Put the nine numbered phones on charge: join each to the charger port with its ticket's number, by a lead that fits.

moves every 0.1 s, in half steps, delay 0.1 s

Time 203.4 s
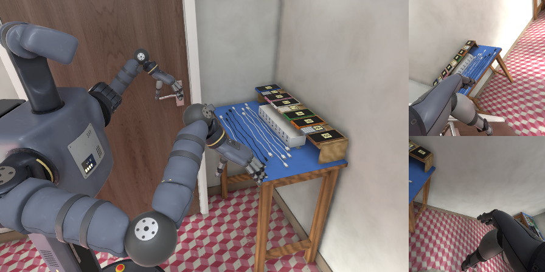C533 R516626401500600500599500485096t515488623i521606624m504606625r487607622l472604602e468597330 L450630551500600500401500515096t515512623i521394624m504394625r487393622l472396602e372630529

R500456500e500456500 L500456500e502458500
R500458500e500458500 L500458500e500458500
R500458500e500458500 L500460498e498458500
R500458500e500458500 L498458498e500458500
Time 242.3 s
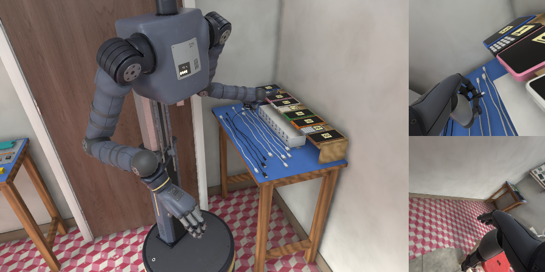C533 R476658387500600500587500451096t515488623i521606624m504606625r487607622l472604602e398627450 L562692616503598522529520406000t517459604i519442608m506455563r490457556l478458551e491627566

R500500500 L516518502e517494518
L512508503e514498509
L506504501
hold
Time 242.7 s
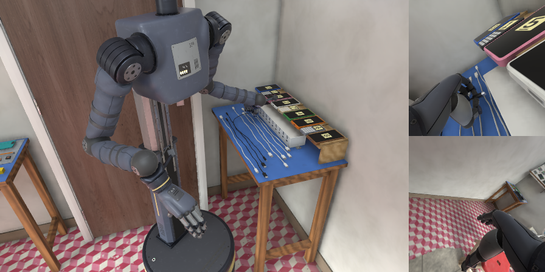C533 R477658387500600500587500451096t515488623i521606624m504606625r487607622l472604602e398627450 L565698616505597523523521405000t517459604i519442608m506455563r490457556l478458551e494626570

hold
hold
hold
L500488498
L497480495498500502500
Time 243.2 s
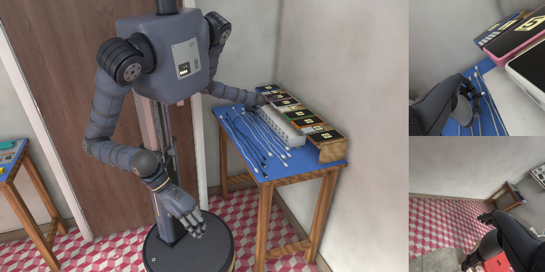C533 R476658387500600500587500451096t515488623i521606624m504606625r487607622l472604602e398627450 L565698616505597523523521405000t517459604i519442608m506455563r490457556l478458551e494626570

L489488483493504505500
L480504471486506507500e481490512
L480520469483508511500e486490515
L489528477483510511500
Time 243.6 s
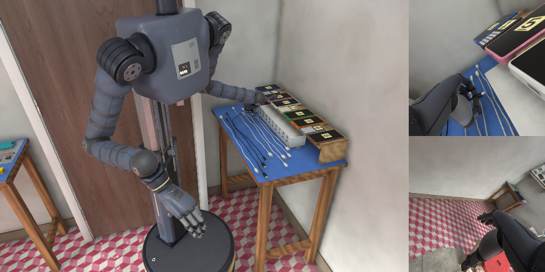C533 R476658387500600500587500451096t515488623i521606624m504606625r487607622l472604602e398627450 L562697611502599516520515403000t517459604i519442608m506455563r490457556l478458551e490624572

L506528489488506508500
L519522498493502503500
L522516501
L516510502
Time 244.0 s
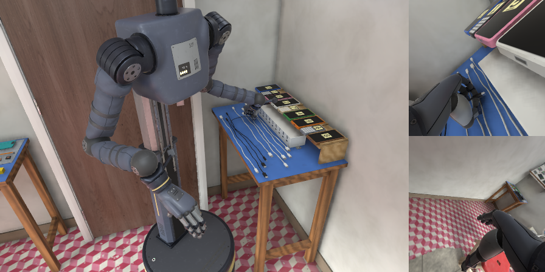C533 R476658387500600500587500451096t515488623i521606624m504606625r487607622l472604602e398627449 L563702609498600509516509402000t517459604i519442608m506455563r490457556l478458551e493625572

L508504502
hold
L500500500
hold
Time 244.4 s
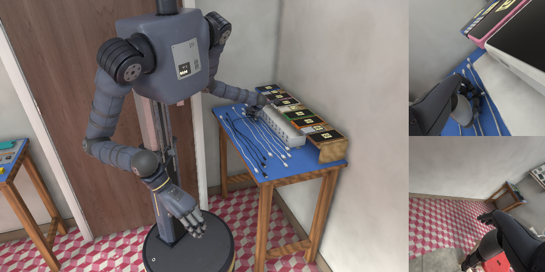C533 R476658387500600500587500451096t515488623i521606624m504606625r487607622l472604602e398627449 L565703609498600508516509402000t517459604i519442608m506455563r490457556l478458551e496625571

Lt506477482i507529476
Lt504486491i504519489
Lt500499499i500502499
L498498500t499501500i500499500
L498498500t499502500i500497500
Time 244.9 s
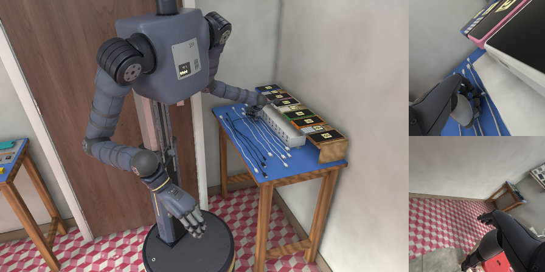C533 R476658387500600500587500451096t515488623i521606624m504606625r487607622l472604602e398627449 L565703609499600509516509402000t518460604i518443608m506455563r490457556l478458551e496625571

L500494500t500503500i500497499
L500486500t500508501i500494499m500501502r500501502l500501501
L496478499t500510503i499493499m500501506r500502504l501502503
L487470495i499496500m500502507r500503505l501502506
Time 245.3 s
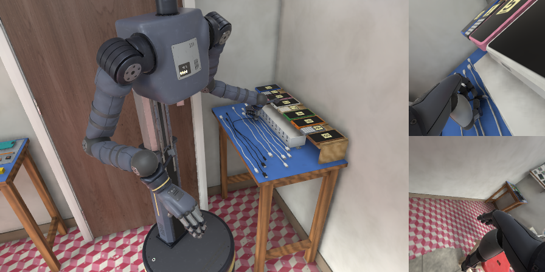C533 R476658387500600500587500451096t515488623i521606624m504606625r487607622l472604602e398627449 L565701609498600509516509402005t517466604i518436608m506456564r490458557l478459552e494625572

L481470494t500504501m500500506r500501506
L479478493m500500505
L483488494r500499503l500500502
L491494496m500500502r500500502l500500502
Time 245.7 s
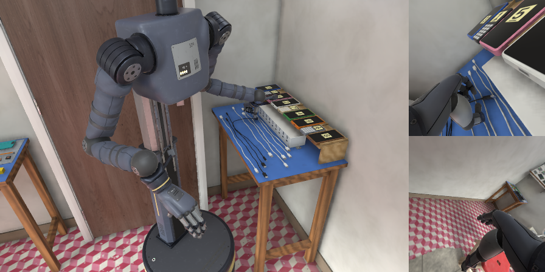C533 R476658387500600500587500451096t515488623i521606624m504606625r487607622l472604602e398627449 L562696608499600508516509402012t517472606i517434608m506457572r490459563l479460557e490624572

L497498497r500500502
Lm500500501
L500500500
hold
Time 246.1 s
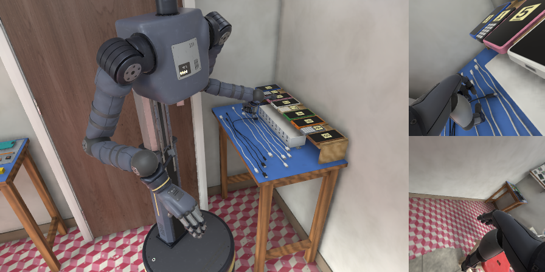C533 R476658387500600500587500451096t515488623i521606624m504606625r487607622l472604602e398627449 L560695608498600509516509402012t517472606i517434608m506457574r490459566l479460559e488623572

hold
L503504505487502505500
L507508508472506508500
L510508510465506509500e520484531
L510508510465506509500
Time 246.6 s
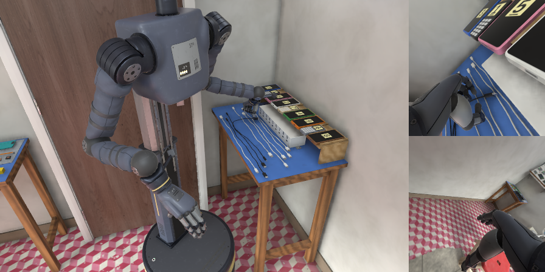C533 R476658387500600500587500451096t515488623i521606624m504606625r487607622l472604602e398627449 L561696608495600496513496401012t517472606i517434608m506457574r490459566l479460559e490623574

L510508510465506509500
L508510508465506509500
L507510508465506511500
L507510508465506509500
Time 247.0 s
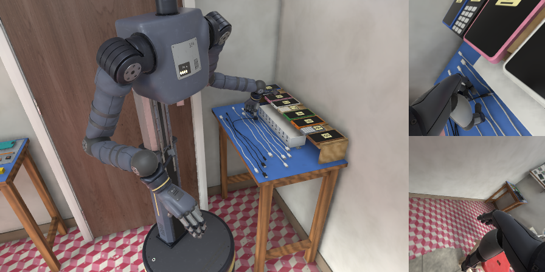C533 R476658387500600500587500451096t515488623i521606624m504606625r487607622l472604602e398627450 L563698609488595471510472405012t517472606i517434608m506457574r490459566l479460559e495620579

L509514506468506507500
L507516506474504507500
L503518505485502505500
L500518502
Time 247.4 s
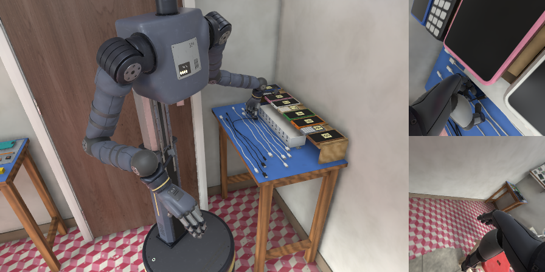C533 R476658387500600500587500451096t515488623i521606624m504606625r487607622l472604602e398627450 L564701610481586452509453412011t517472606i518435607m506457574r490459566l479460559e504618583

L501518496
hold
Li499496502
Li499495503
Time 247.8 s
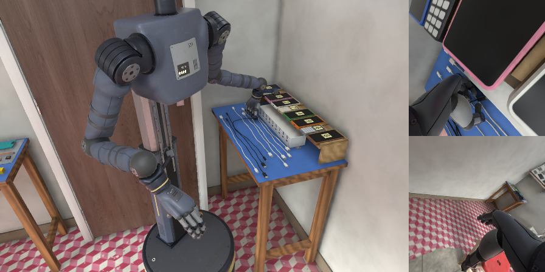C533 R476658387500600500587500451096t515488623i521606624m504606625r487607622l472604602e398627450 L564701610481586453509454412010t517472606i518438606m506457574r490459566l479460559e505618583

Li499497502r500501500
L501514494t500499500i499496503
Li499495503
L501512494
L501510494i499495503
L501504496i499495503
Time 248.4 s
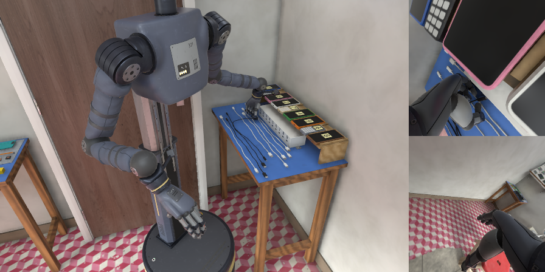C533 R476658387500600500587500451096t515488623i521606624m504606625r487607622l472604602e398627450 L564701610481586453509454412009t517471606i518436607m506457574r490460566l479460559e505618583

L499494496i499495503
L491482494
L483472494
L477474493i500502499
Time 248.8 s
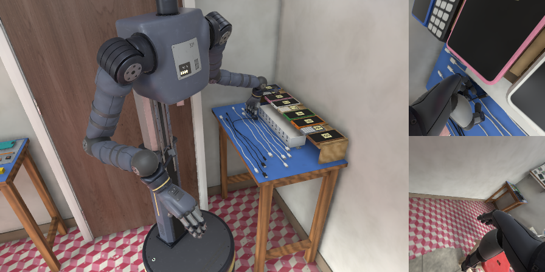C533 R477658387500600500587500451096t515488623i521606624m504606625r487607622l472604602e398627450 L563697609481585451509452413012t517471606i517432610m506457574r490460566l479460559e501618583

L477482493i500503498
L484490497
Li500502499
L500500500
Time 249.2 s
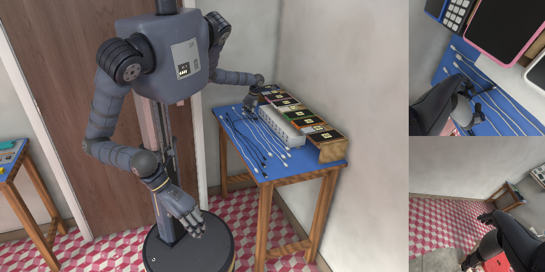C533 R476658387500600500587500451096t515488623i521606624m504606625r487607622l472604602e398627450 L559695608481585451509452413010t517471606i517434608m506457574r490460566l479460559e497617584

hold
hold
hold
L503504497511508494500t501496501i501505500
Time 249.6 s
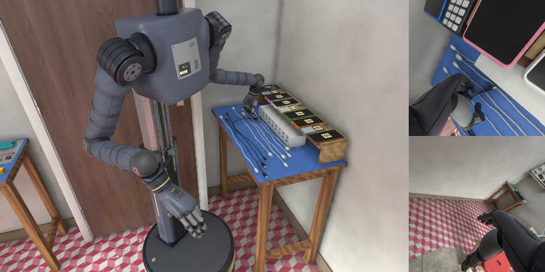C533 R476658387500600500587500451096t515488623i521606624m504606625r487607622l472604602e398627450 L559695608481585451509452413010t517471606i517435608m506457574r490460566l479460559e497617584

L507506495523516487500
L505506495528518484500t500496500
L505504495528518484500t500499500i500501500
L508504493528518484500t500497497i501505497m500500499
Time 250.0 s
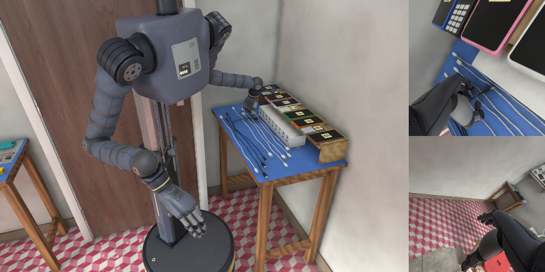C533 R476658387500600500587500451096t515488623i521606624m504606625r487607622l472604602e398627450 L561696608485594470494469405003t518466607i518440608m506457574r490460566l479460559e491618581

L508506493528518484500t500500499i500501500m500499500e470500489
L507506495528518486500t500497498i500505498m500500499
L507506495528518484500t500501501i499498501m500500501
L507506495528516484500e477498491
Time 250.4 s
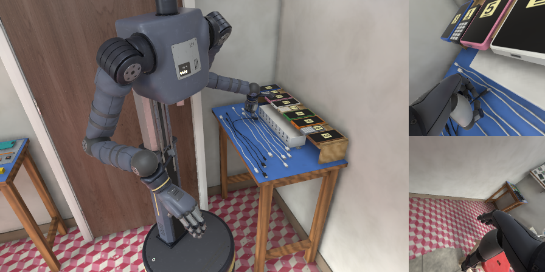C533 R476658387500600500587500451096t515488623i521606624m504606625r487607622l472604602e398627450 L562697608492599489480488403000t518465605i519443607m506457573r490460566l479460559e486618579

L505506495526516485500e483492502
L505508495521514488500
L505510495512508492500
L504508499505504495500
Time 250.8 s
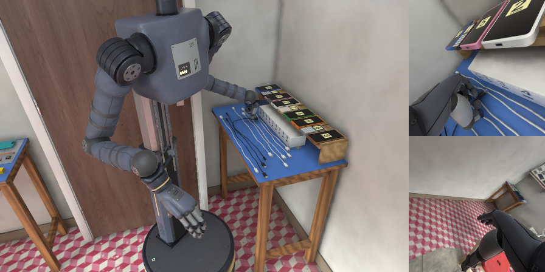C533 R476658387500600500587500451096t515488623i521606624m504606625r487607622l472604602e398627450 L564699607502600506469507405003t518466606i518440608m506457575r490460566l479460559e482617578

hold
hold
hold
L498504500
L500510500
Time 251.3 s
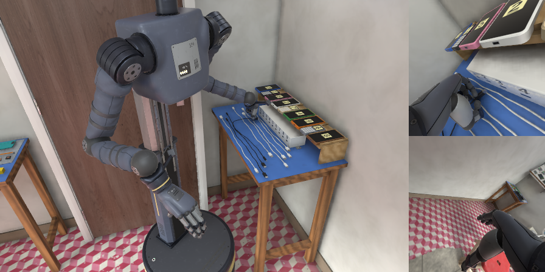C533 R476658387500600500587500451096t515488623i521606624m504606625r487607622l472604602e398627450 L564700607503600508468508406003t518466606i518440608m506457575r490460566l479460559e482618577

L501510504
L502504509
L504504511
L503506513i500499502
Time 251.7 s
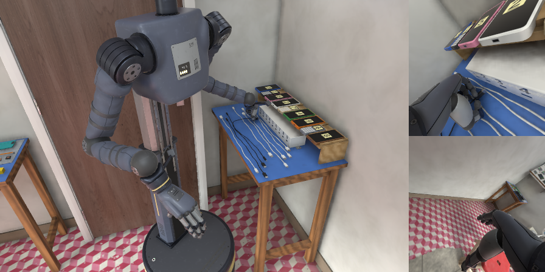C533 R476658387500600500587500451096t515488623i521606624m504606625r487607622l472604602e398627450 L565701608503600508468508406002t518466606i518441606m506457575r490460566l479460559e483618577

L503508513e510498510
L504508511
L502510509i499497503
L504506509i500499500
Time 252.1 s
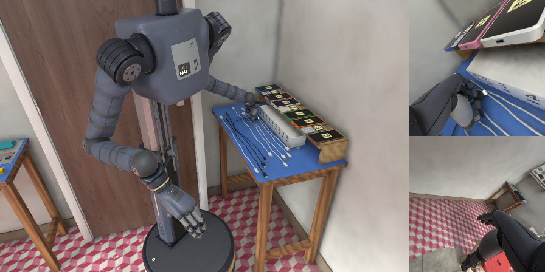C533 R476658387500600500587500451096t515488623i521606624m504606625r487607622l472604602e398627449 L565702611503600508468508405002t518466606i519441608m506457575r490460566l479460559e484618578

L502504509
L502504509
L502504511i499499501
L502504511
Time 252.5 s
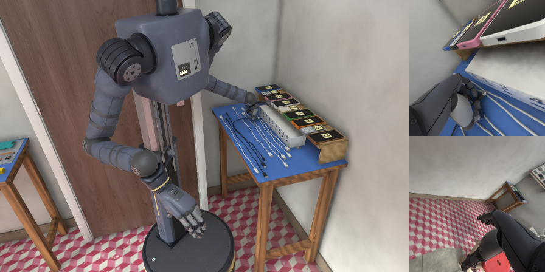C533 R476658387500600500587500451096t515488623i521606624m504606625r487607622l472604602e398627449 L566703613503600508468508405003t518466606i519440608m506457575r490460566l479460559e485618579

L503504507i500501500
L501504504
L500506502t500499500
L500508500
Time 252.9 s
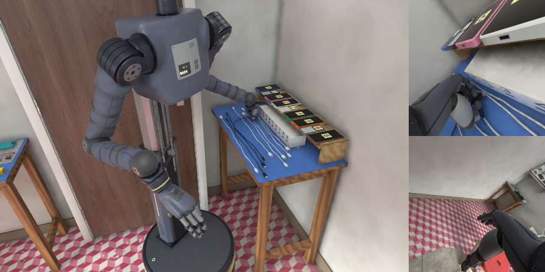C533 R476658387500600500587500451096t515488623i521606624m504606625r487607622l472604602e398627449 L566703614503600508468508406003t518467606i518440608m506457575r490460566l479460559e486618579

L500510500
L500510500
Lt500498501
hold
